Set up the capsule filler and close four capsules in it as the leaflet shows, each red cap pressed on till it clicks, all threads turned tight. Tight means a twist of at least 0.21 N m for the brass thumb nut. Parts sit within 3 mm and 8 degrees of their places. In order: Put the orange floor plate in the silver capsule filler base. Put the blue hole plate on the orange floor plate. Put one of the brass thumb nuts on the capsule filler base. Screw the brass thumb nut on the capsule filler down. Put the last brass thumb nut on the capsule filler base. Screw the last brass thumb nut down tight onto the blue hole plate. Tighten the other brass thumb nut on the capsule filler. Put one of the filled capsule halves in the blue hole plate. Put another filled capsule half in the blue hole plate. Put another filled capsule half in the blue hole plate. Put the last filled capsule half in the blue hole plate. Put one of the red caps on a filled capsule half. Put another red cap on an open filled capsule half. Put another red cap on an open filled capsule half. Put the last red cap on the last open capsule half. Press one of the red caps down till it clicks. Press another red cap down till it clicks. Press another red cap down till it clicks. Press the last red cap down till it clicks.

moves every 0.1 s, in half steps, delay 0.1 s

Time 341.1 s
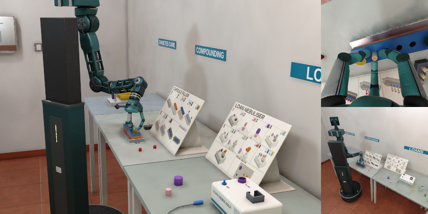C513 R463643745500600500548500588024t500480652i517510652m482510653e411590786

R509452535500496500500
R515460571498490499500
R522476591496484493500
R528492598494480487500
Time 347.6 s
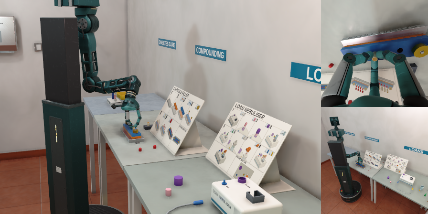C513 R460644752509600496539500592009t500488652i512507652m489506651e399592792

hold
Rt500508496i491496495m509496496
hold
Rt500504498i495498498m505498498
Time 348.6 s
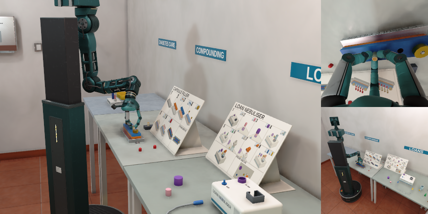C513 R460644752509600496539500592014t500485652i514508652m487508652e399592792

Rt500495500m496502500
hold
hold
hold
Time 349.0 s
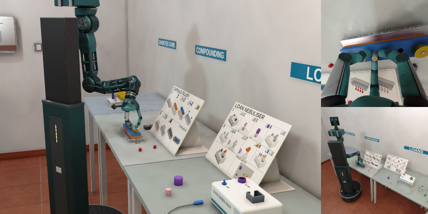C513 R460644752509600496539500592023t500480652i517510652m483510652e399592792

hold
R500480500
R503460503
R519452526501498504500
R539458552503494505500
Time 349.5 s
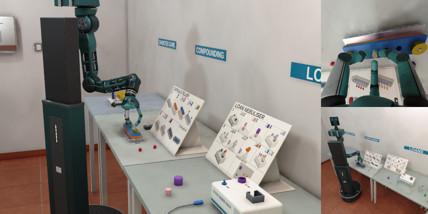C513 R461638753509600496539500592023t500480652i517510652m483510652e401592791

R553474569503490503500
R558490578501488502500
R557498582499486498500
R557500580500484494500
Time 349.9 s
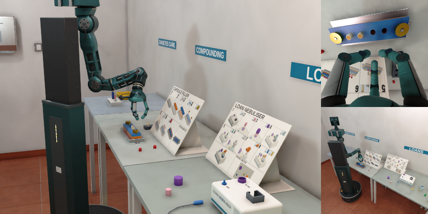C513 R472633768507600497532501595023t500480652i517510652m483510652e410591792

R556500578502484491500
R556500578502486491500
R557508580500490494500
R554516572
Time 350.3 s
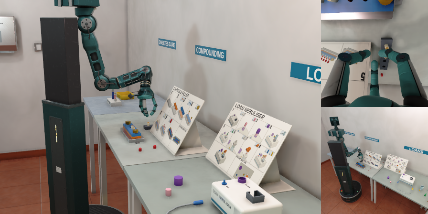C513 R484634785512599498522500598023t500480652i517510652m483510652e418589796

R538526548501502504500
R516530523502504506500
R503520505
hold
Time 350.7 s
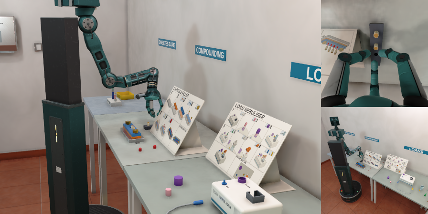C513 R491639794510599497522500597024t500480652i517510652m483510652e424587799

hold
hold
R501514502501500502500
R501530502
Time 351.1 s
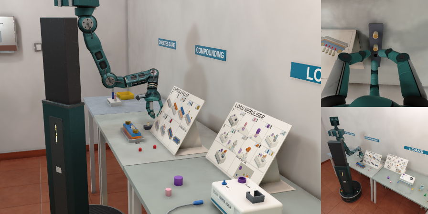C513 R491640794510599498522500597024t500480652i517510652m483510652e425587799

R500538500
R498540501
R498534501
R500524500
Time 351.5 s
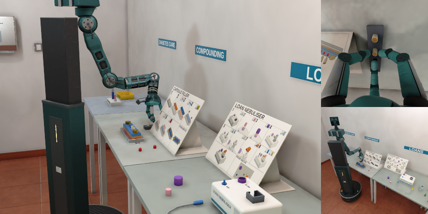C513 R490648795509600498522500597024t500480652i517510652m483510652e425587799

R500512500
hold
hold
hold
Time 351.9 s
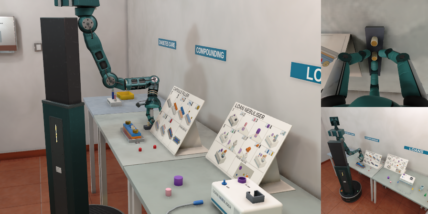C513 R491650795509600498522500597024t500480652i517510652m483510652e425587799

Rt500504500i496498500m503498500
hold
Rt500504500i496498500
Rt500504500i496498500m503498500
Rt500504500i496498500m503498500
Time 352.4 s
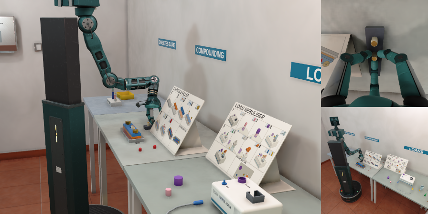C513 R490650795509600498522500597016t500484652i514508652m486508652e425587799

Rt500504500m503498500
Rt500499500i499500500m501500500
Rt500502498i495497497m504498497
Rt500506497i491495495m508495496
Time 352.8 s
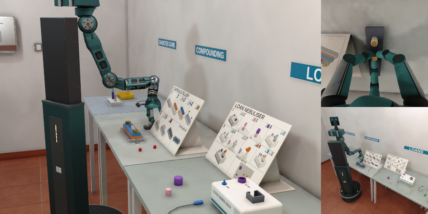C513 R490650794509600498522500597012t500486652i512507653m487507652e425587799

Rt500508496i489494494m510494495
R500490500
R500474500m509495495
R497452497499500498500
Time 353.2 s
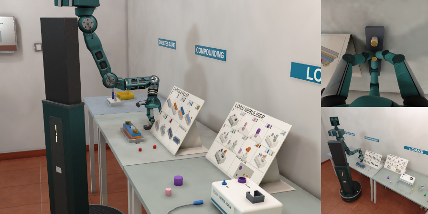C513 R491648794510600498522500597009t500487651i511506652m488507652e425587799

R489430489501496496500
R471430470501496496500
R449452449499498496500
R435476435500502500500
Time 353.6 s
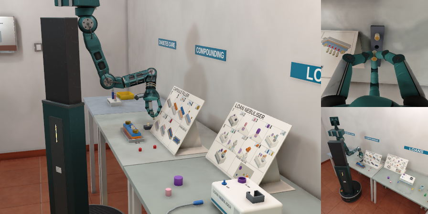C513 R487635790512599499520499598009t500487651i511506652m488507652e417589796

R431490427499506504500
R431498427500512506500
R433502429500516508500
R433504429500516506500
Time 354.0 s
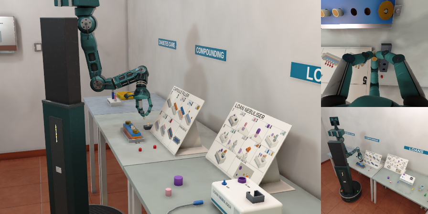C513 R471633775510600498527499596009t500487651i511506652m488507652e405591792

R431506429498514501500
R441512441498510499500
R464522464498506499500
R486522485498502499500
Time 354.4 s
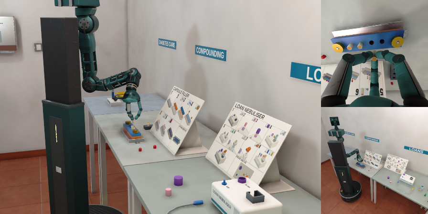C513 R459635761509600497535499594009t500487651i511506652m488507651e396592793

R497514497
hold
hold
hold
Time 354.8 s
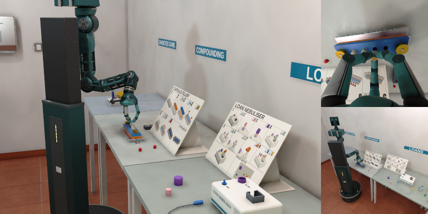C513 R458638760509600496535500594009t500487651i511506652m488507651e395592793

R498506499
R499514498
R500520500
R501522502
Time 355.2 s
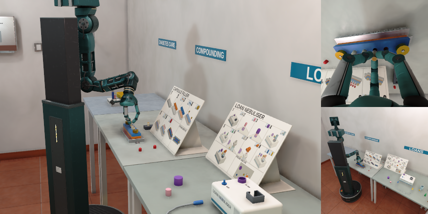C513 R457640760509600496535500594009t500487651i511506652m488507651e395592793

R500518500
R500512500
R500506500
hold
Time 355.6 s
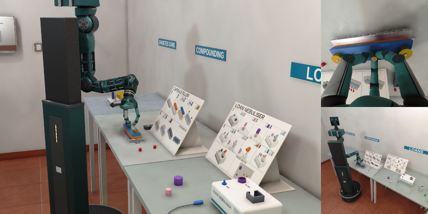C513 R457643760509600496535500594009t500487651i511506652m488507651e394592793

hold
Rt500503499i495497498m504497498
Rt500500501i499500500m501500500
Rt500499500i501500500m499500500
Rt500499500i501501500m499501500
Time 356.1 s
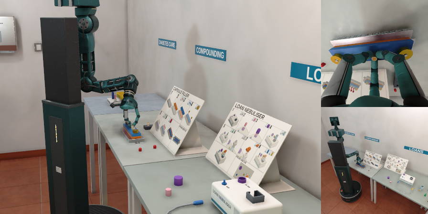C513 R457643760509600496535500594012t500486652i512507652m487507652e394592793

Rt500498499i502501499m498501499
Rt500497499i502501499m498501499
Rt500495500i505503500m496502500
hold
Rt500497501
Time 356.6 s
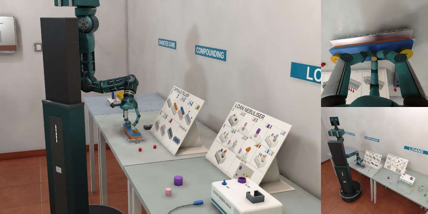C513 R457643760509600496535500594019t500482652i515509652m484509652e394592793

hold
hold
Rt500499500
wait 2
R500480500i501500500
R503460503500498500500
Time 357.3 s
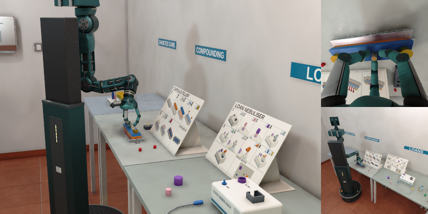C513 R457643760509600496535500594024t500479652i517510652m483510652e394592793

R519454524501490504500
R538460548502478508500
R552476563502470508500
R556492570502468506500
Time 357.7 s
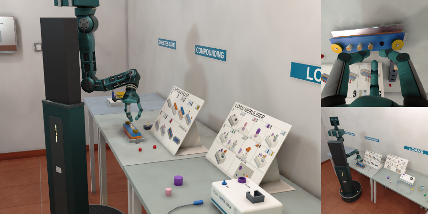C513 R463634767506600498525501597024t500479652i518510652m483510652e401592792

R555500574502468501500
R556500576503468497500
R555506574502466493500
R551514567502470491500
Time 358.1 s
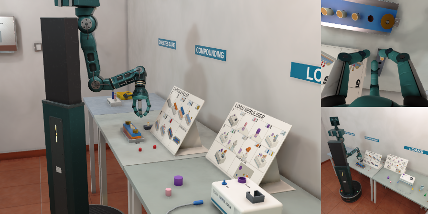C513 R475634783506600500501500600024t500479652i518510652m483510652e408591794

R533526545500480494500
R516532523501490496500
R506522507501496498500
hold
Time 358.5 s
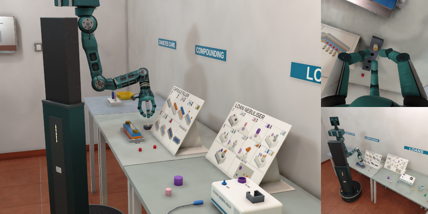C513 R481639791509600501488500599024t500479652i518510652m483510652e409591795

hold
hold
R500514500
R498528501500498500500
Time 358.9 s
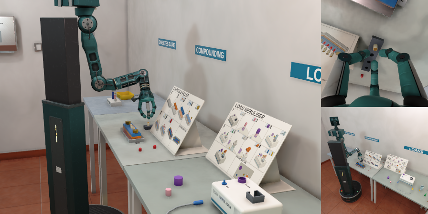C513 R481641791510600502488500599024t500479652i518510652m483510652e409591795

R498538501
R500540500
R500532500
R500522500
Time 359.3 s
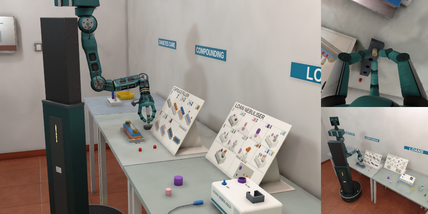C513 R481648791510600502487500599024t500479652i518510652m483510652e408591795

R500512500
hold
hold
hold
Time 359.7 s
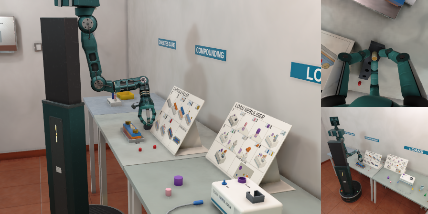C513 R481650791510600502487500599024t500479652i518510652m483510652e408591795

Rt500505500i496498500m503498500
Rt500509500
Rt500504500i496498500
Rt500505500i496498500m503498500
Ri496498500m503498500
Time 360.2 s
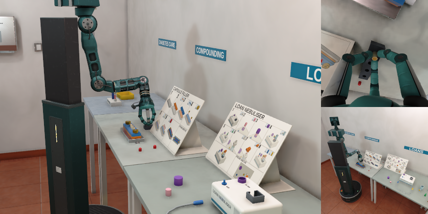C513 R481650791510600502487500599014t500486652i514508652m486508652e408591795

Ri496498500m503498500
Rt500501500i499499500m501500500
Rt500504498i495497497m504498498
Rt500507496i491495494m508495495
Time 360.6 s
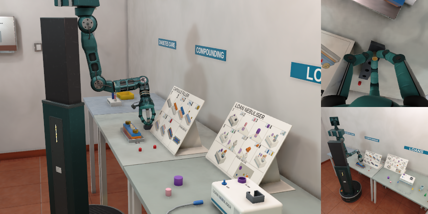C513 R481650791510600502487500599011t500488653i512507653m487507652e408591795

Rt500509495i489494493m510494494
R500492500t500508496i490494494
R500474500
R495450495500496500500
